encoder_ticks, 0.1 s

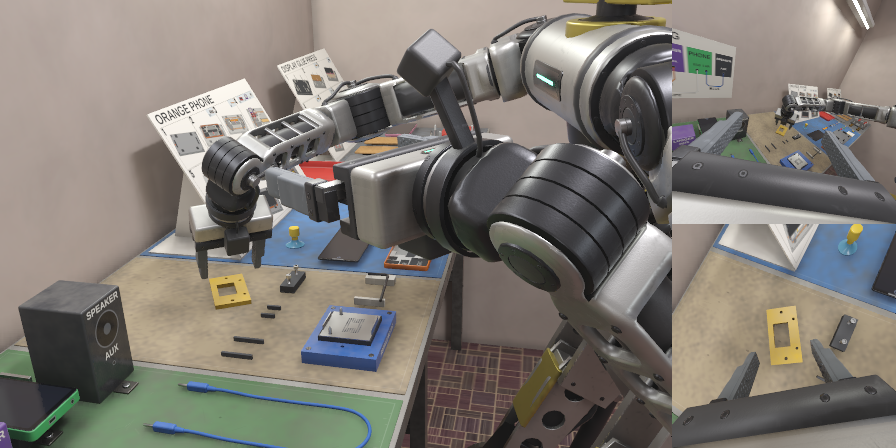R joints 73 14 -83 73 -131 105 122, 539 -132 66, 19 -46 -87, -92 -40 1, 72. L joints -9 41 50 128 -58 75 -33, 334 289 333, 55 -83 -7, -83 -56 5, 110. Torso joints 397. Base. Camera 316 776 466, 6 -94 -35, -100 -4 -5
2880,2202,1101,2875,557,3237,3437,72,1940,2514,2617,3504,1387,2902,1675,110,397,0,0,2048

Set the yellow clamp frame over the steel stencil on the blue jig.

2872,2185,1094,2822,563,3222,3471,72,1940,2513,2617,3504,1387,2903,1673,110,397,0,0,2048
